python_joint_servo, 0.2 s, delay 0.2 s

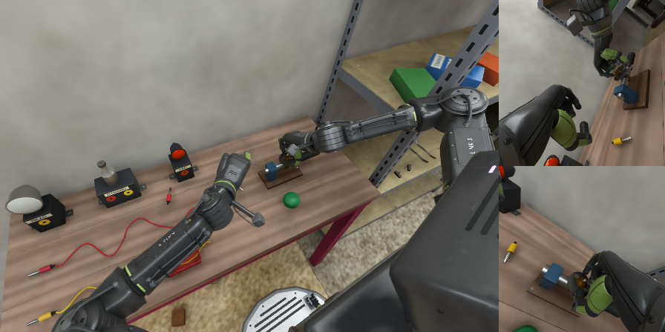R joints 104 51 -116 119 49 -60 90, 499 -183 84, 6 9 -99, 100 -8 5, 19, tips 17 23 106, 17 70 107, 6 44 73, -10 41 63, -22 40 57. L joints 67 43 -78 121 20 -40 40, 501 3 141, 56 -26 -79, -42 73 -54, 16, tips 17 -26 106, 17 -68 108, 6 -44 74, -10 -40 66, -22 -39 59. Torso joints 357. Base. Camera 108 217 737, 51 -33 -79, -51 -86 2
right.servo_j([1.817, 0.889, -2.022, 2.079, 0.850, -1.055, 1.570])
right.gripper.move(0.019)
right.move_thumb(0.017, 0.023, 0.106)
right.move_index(0.017, 0.070, 0.107)
right.move_middle(0.006, 0.044, 0.073)
right.move_ring(-0.010, 0.041, 0.063)
right.move_little(-0.022, 0.040, 0.057)
left.servo_j([1.174, 0.743, -1.366, 2.116, 0.341, -0.698, 0.693])
left.gripper.move(0.016)
left.move_thumb(0.017, -0.026, 0.106)
left.move_index(0.017, -0.068, 0.108)
left.move_middle(0.006, -0.044, 0.074)
left.move_ring(-0.010, -0.040, 0.066)
left.move_little(-0.022, -0.039, 0.059)
torso.move(0.357)
base.move(0.000, 0.000, 0.000)

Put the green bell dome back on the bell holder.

right.servo_j([1.870, 0.899, -2.006, 2.089, 0.920, -1.070, 1.525])
right.gripper.move(0.018)
right.move_thumb(0.017, 0.024, 0.106)
right.move_middle(0.006, 0.044, 0.074)
right.move_ring(-0.010, 0.041, 0.065)
right.move_little(-0.021, 0.040, 0.059)
left.servo_j([1.175, 0.744, -1.366, 2.116, 0.342, -0.698, 0.692])
left.move_middle(0.006, -0.044, 0.075)
left.move_little(-0.021, -0.039, 0.059)
